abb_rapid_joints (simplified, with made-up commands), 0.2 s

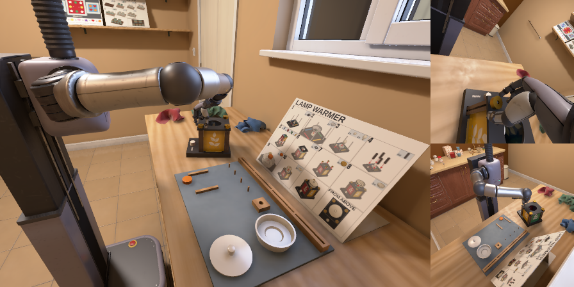R joints 101 33 73 88 -44 -67 -76, 454 6 149, 0 0 -100, -48 88 0, 24, tips 13 14 105, 13 64 106, 6 37 62, -8 34 55. Torso joints 820. Base. Camera 232 -715 458, 33 82 -47, 93 -36 2
MoveAbsJ [101.3,32.5,73.0,88.5,-43.8,-67.0,-76.0], v10, fine, tool0;
g_MoveTo 23.7;
Set_thumb [12.5,14.5,104.7];
Set_index [12.8,64.4,105.5];
Set_middle [5.6,37.1,62.4];
Set_ring [-8.5,33.9,55.2];
Set_torso [820.4];
Set_base [0.0,0.0,0.0];

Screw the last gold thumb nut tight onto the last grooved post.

MoveAbsJ [98.8,23.0,75.2,76.1,-42.6,-85.8,-99.3], v300, fine, tool0;
Set_thumb [12.6,13.8,104.7];
Set_index [12.7,64.8,105.5];
Set_middle [5.5,37.1,62.3];
Set_ring [-8.4,33.9,55.0];
Set_base [0.0,-0.1,0.0];
